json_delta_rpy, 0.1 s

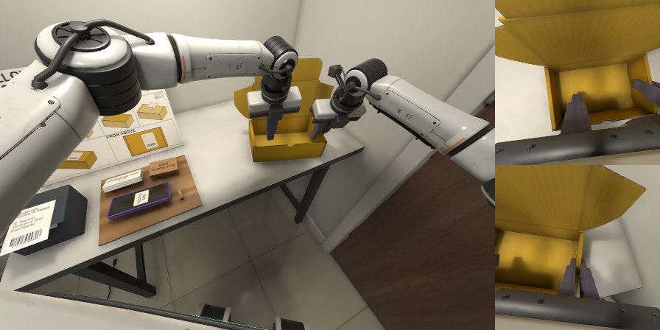R 678 -147 795, 39 10 -91, 25 -97 0, 9. L 624 9 817, 25 -1 -97, 25 -97 7, 0. Base. Head 9 49. Camera 147 11 1208, 65 10 -75, 15 -99 0

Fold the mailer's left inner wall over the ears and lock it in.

{"right": {"position": {"x": -0.7, "y": 0.9, "z": -0.1}, "grip": 0.00}, "left": {"position": {"x": -2.8, "y": 8.4, "z": 18.0}, "rotation": {"roll": -1.2, "pitch": -0.3, "yaw": -0.5}, "grip": 0.31}}
